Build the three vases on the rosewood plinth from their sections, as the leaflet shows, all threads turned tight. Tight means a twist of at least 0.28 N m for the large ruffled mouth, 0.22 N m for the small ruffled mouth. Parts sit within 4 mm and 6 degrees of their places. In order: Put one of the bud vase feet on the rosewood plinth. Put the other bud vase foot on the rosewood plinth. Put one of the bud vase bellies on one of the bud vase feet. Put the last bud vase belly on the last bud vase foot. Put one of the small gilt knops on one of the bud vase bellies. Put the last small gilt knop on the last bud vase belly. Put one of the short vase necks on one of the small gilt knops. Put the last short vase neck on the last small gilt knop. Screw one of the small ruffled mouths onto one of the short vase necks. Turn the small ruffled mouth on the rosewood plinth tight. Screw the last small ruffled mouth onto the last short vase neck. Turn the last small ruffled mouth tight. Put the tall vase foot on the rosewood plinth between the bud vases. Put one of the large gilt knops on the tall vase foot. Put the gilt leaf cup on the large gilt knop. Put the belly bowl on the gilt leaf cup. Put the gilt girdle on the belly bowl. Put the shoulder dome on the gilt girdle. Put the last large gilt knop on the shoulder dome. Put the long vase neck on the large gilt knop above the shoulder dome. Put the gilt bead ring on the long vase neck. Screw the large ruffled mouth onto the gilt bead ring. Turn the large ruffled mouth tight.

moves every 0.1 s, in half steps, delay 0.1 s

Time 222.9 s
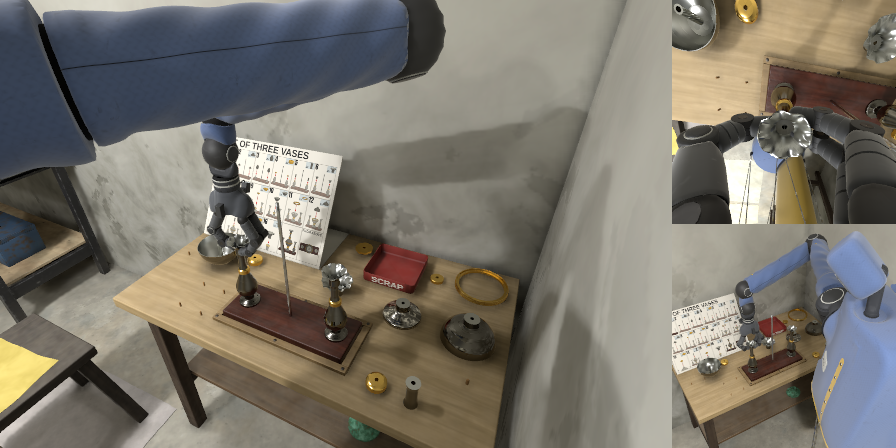C533 R437642444501600499589499455015t500478659i515515659m485518661e521516393

R504496499500602500500
R504496499500600498500
R504496497500598498500
R504496497502596500500
R503496495502596500500e510504488
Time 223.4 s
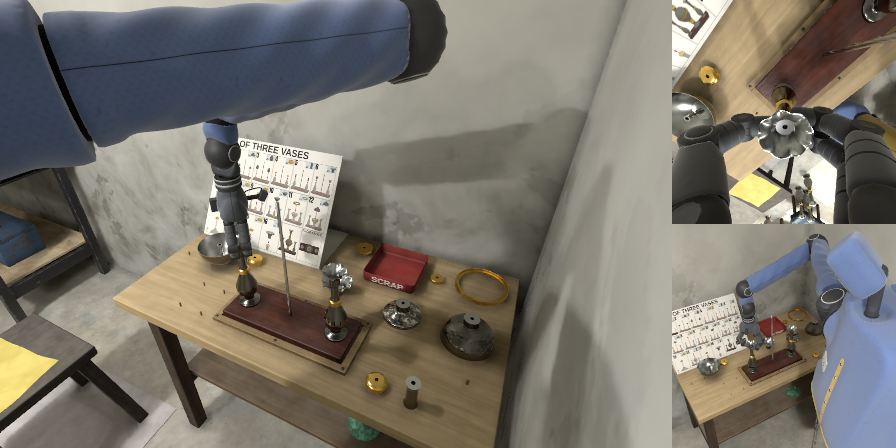C533 R437642444500600498518498402015t500479658i515515659m485518661e522515393

R503496495500598500500
R503496495500598500500
R503496495500596500500
R501496496500596500500
R501496496500596498500
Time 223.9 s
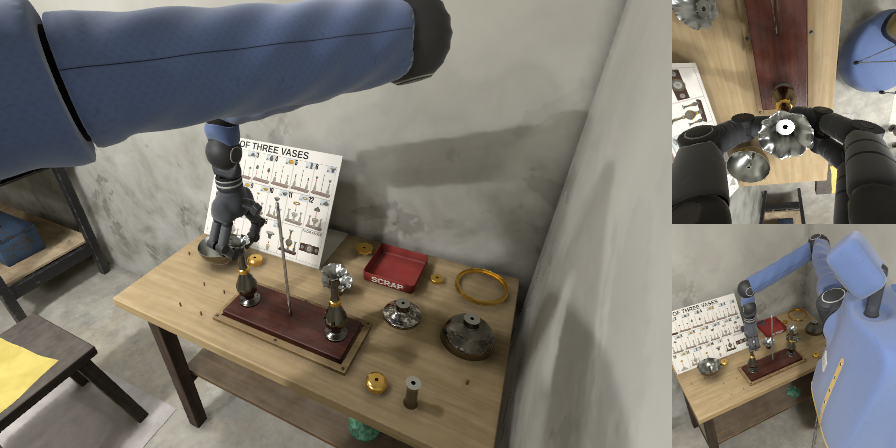C533 R437642443499600499435498424015t500479658i515515659m485518661e523515391

R501496496500596498500m500491496
R501496494500596500500e505504493
R501496494500596500500
R501496494500596500500
R499496496500598498500
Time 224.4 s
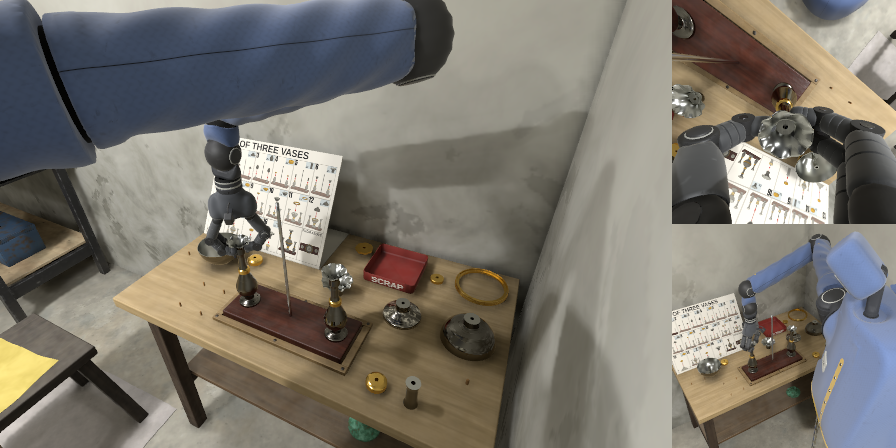C533 R437642443499600500400499502015t500479658i515515660m485518661e523516390

R499496496500598498500
R499496496500596500500e500506500
R499496496500596500500
R499496496500596500500
R497496496500596500500
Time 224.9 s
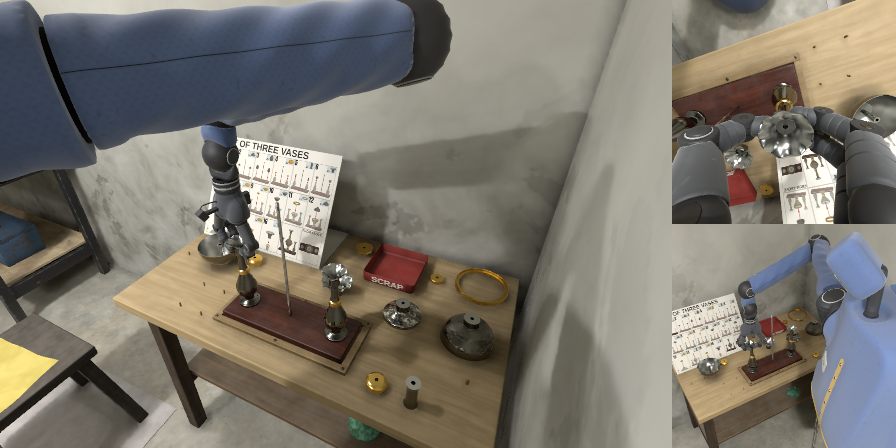C533 R436642442500600501439499579015t500479659i515515660m485518661e523516391

R498496498500596500500
R498496498500596500500
R498496498500588500500e500506502
R500496498500552500500
R500494498500518500500
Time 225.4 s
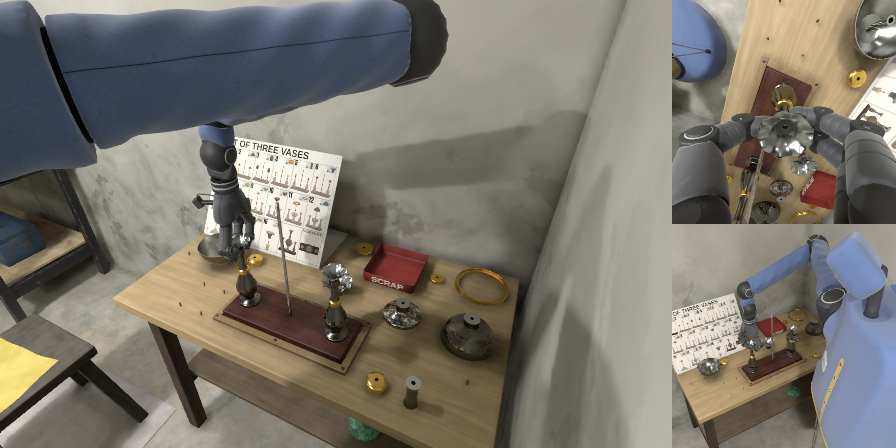C533 R436642443501600501521499598015t500479659i515515659m485518661e522517392

Rt500505498i500497499m500492496
R499496496t500504498i500498499
Rt500503499i500499500m500493497
Rt500497506i500508509m500500503
Rt500473519i500533520m500529519
Rt500444520i500554520m500549521
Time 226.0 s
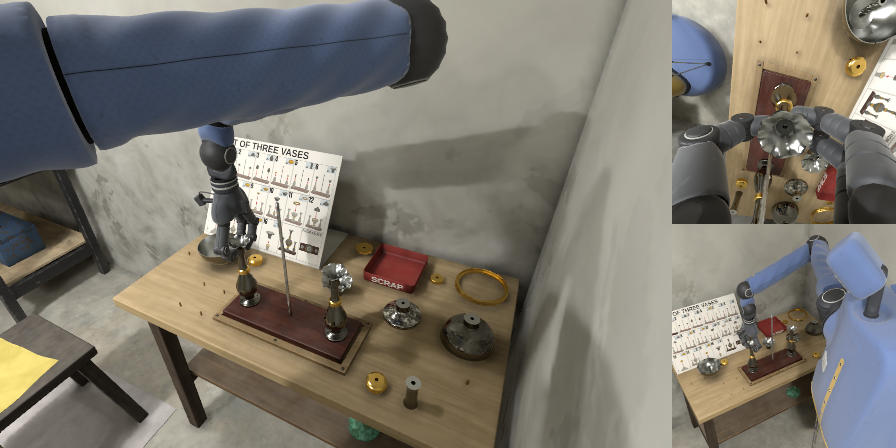C533 R436642443501600501529499596020t500477662i515519665m485519663e522517392

Rt500439511i500564509m500562512
R500496498t500459500
Rt500483497
Rt500492498i500508498m500512497
Ri500503499
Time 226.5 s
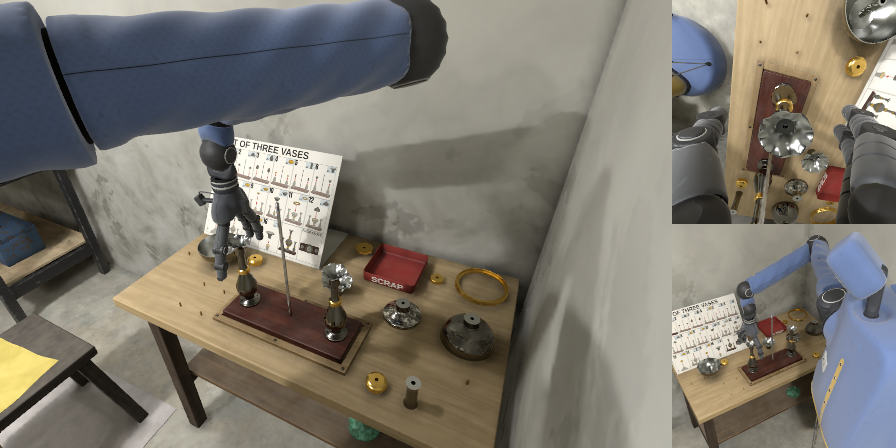C533 R436642443501600501529499596151t500412678i515588679m485584680e522517392

Rt500496499i500502499
R499496496500492500500t500504499i500496499m500496499
R501494496500456500500t500512500i500489500m500489500
R501492496500422500500i500489500m500489500
R501492496500406500500t500510499i500489499m500489499
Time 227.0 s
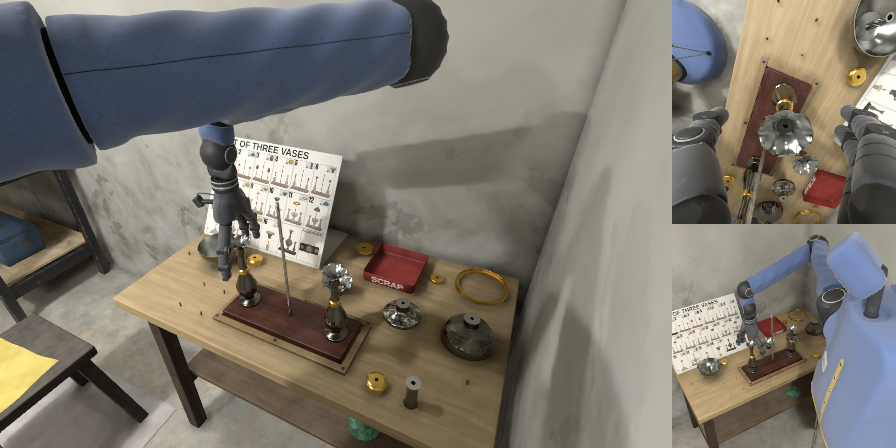C533 R436642443501600501508499600142t500417677i515582679m485581679e522517392

R501492496500402500500t500507499i500490499m500490499e507502493
R501492496500402500500t500506500i500489500m500489500
R502490498500404502500t500506500i500488500m500488500
R502492498500402500500t500507500i500488500m500488500
R502490498500402500500t500508500i500488500m500488500
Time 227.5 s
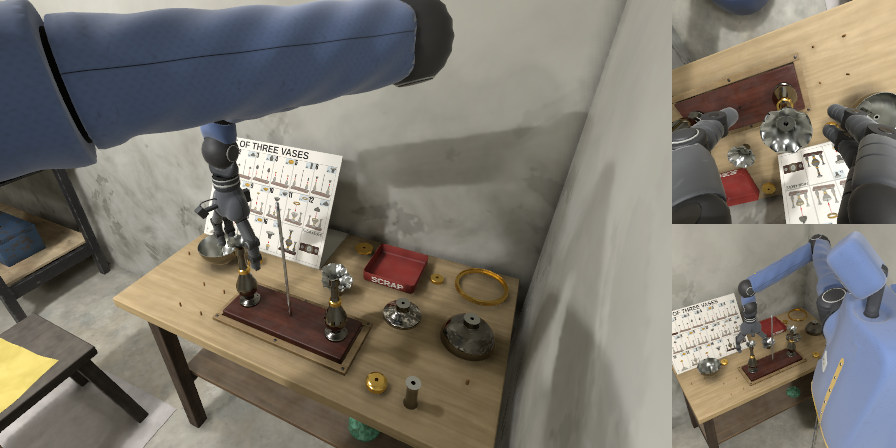C533 R437640442499600501427499569114t500428677i515565678m485564678e523516390

R502490498500404500500t500508500i500488500m500488500
R502492498500404500500t500508500i500488500m500488500e507502493
R500492500500404500500t500509500i500488500m500488500
R500490500500404500500t500509500i500488500m500488500
R502492500500402500500t500510500i500495500m500495500
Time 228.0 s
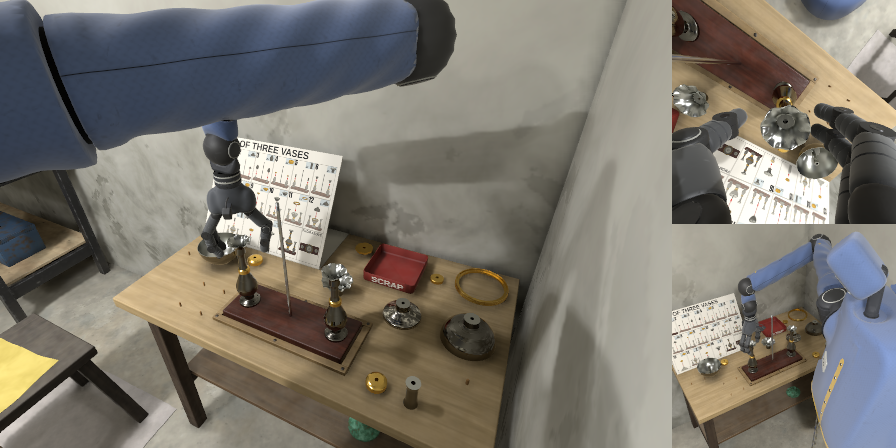C533 R437639443499600500401499486084t500440677i515547678m485547678e524516389

R500492500500402500500t500509500i500495500m500495500
R498490500500402500500t500511500i500497500
R498490500500404500500t500502500i500499500m500499500e500504502
R498490500500404500500t500508499i500492499m500492499e502504500
R498492500500404500500t500505500i500499500m500499500e500502502
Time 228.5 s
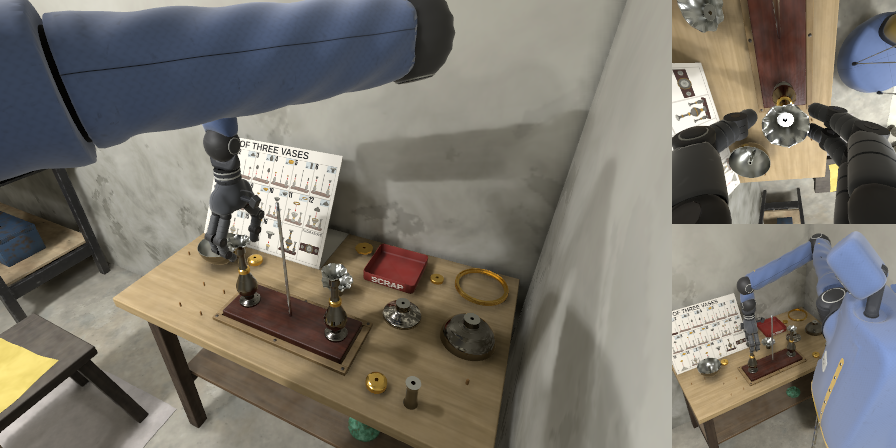C533 R437637443499600499442498419066t500453677i515541678m485541678e523515390

R500494498500402500500
R498492498500402500500t500503500
R498490498500402500500
R496490499500402500500t500501500
R497492496500404502500
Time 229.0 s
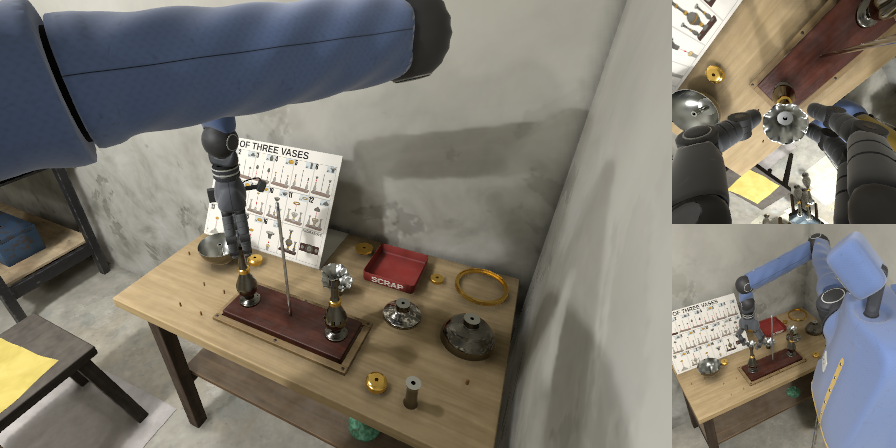C533 R437636444500600498537498407058t500458676i515540678m485539678e522515391

R497492496500404502500e502504498
R497490496500404500500e500506500
R495490497502404500500e500502500
R497492496500402500500e502498500
R499492494500402500500e502498498
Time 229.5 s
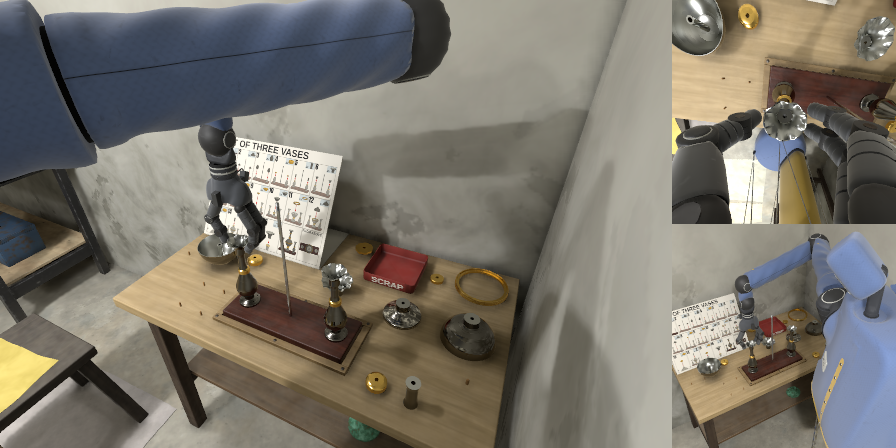C533 R436634444501600499592499461058t500459677i515540678m485539678e522515391

R497490495500404500500e505498495
R499492494500404500500
R499492496500416500500
R500494498500454500500
R499496496500486500500
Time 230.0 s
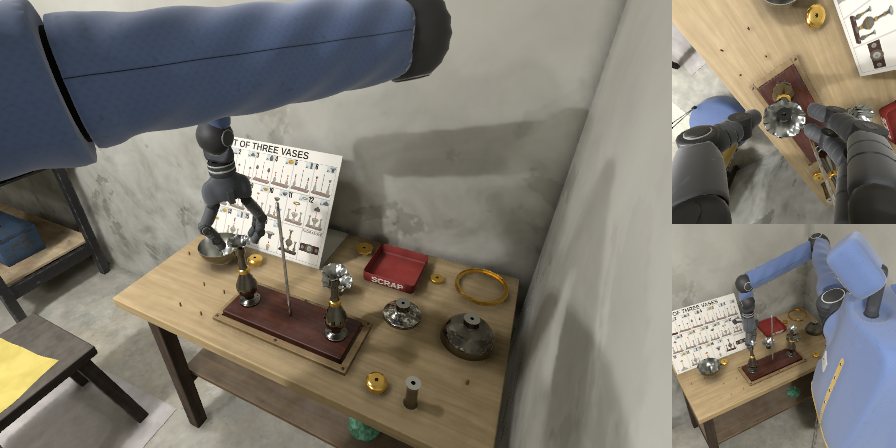C533 R436633443502600500589499545058t500459677i515540678m485539678e523515391

hold
hold
Rt500505500i500495500m500495500
hold
Rt500505500i500495500m500495500
Rt500500499i500495500m500495500
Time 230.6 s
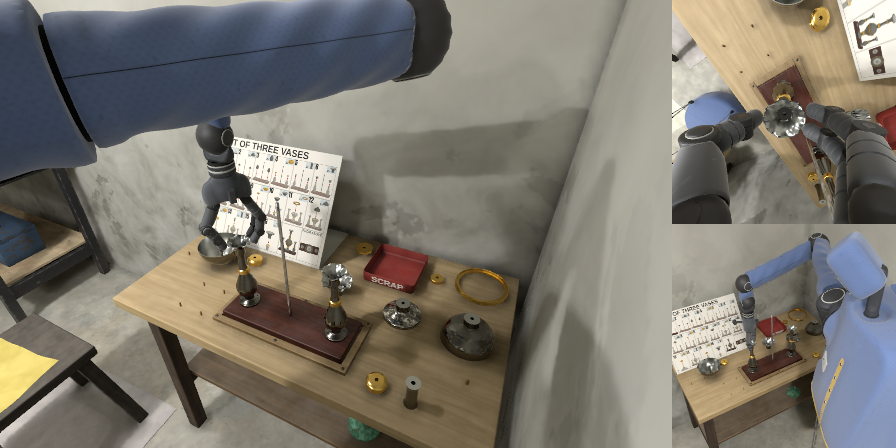C533 R436633443502600500586499550052t500462677i515537678m485536678e523514391

Rt500509498i500494499m500494499
Rt500520494i500486496m500486496
Rt500531490i500479493m500478493
Ri500479494
R500496498500514500500t500530490i500478494m500477493
R500496498500552500500t500529490
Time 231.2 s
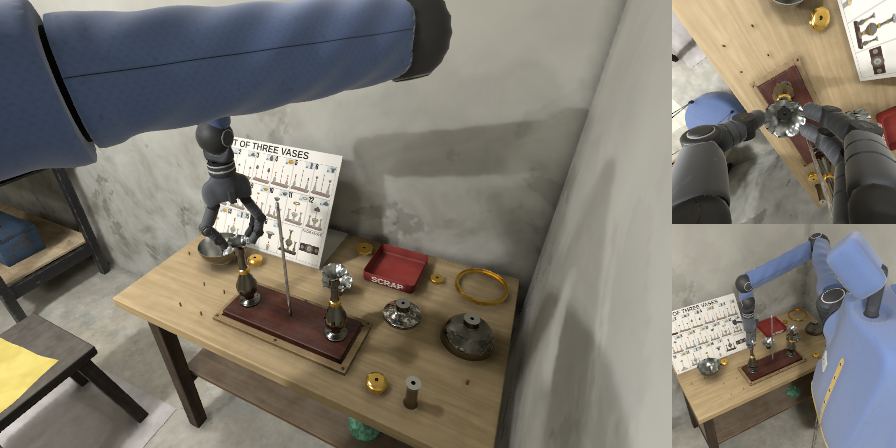C533 R436633443502600500586499550047t500464676i515534677m485534678e523514391

R500496500500582500500i500479494
R500496500502594500500
R502496500502596500500t500528491m500478494e503504495
R502498500500598500500
R502498500500598500500
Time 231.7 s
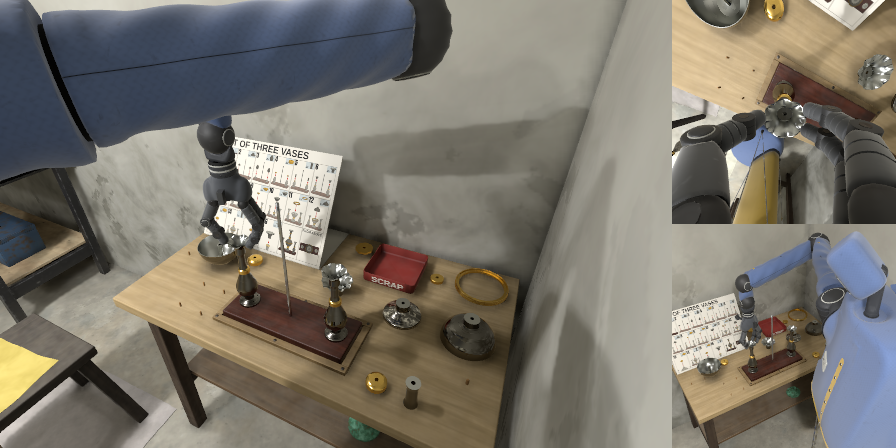C533 R436633443501600499599499484046t500464676i515533677m485534678e523514391

R502496498500600498500
R502496498500600498500
R502498498500600498500e504504497
R501496496500598500500
R501496496502598500500
